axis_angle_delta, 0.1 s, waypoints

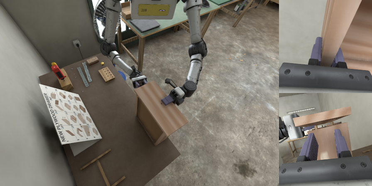R 553 -105 1053, 85 17 50, 23 -97 -6, 38. L 702 -6 1105, 46 -89 0, 0 0 -100, 18. Base. Camera 1002 -194 1700, -53 9 -85, 8 100 5

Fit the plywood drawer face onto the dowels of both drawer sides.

right position: 0.0 0.0 0.1; rotation: 0.08 -0.97 0.21 0.2
left position: 0.3 -0.1 -0.4; rotation: -0.81 -0.03 0.58 0.9; gripper: 0.0
base: 0.0 0.0 0.0
